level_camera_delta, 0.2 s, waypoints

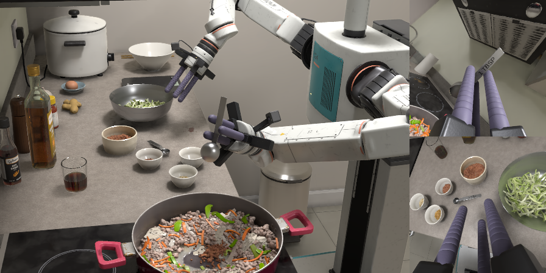R -78 639 1606, -56 74 -36, -78 -33 53, 40. L 29 477 1021, -49 -51 -71, -19 -73 66, 22. Camera 773, 1 44 90, 100 -2 0

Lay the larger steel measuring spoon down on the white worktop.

R500500500 L488506504516500490491
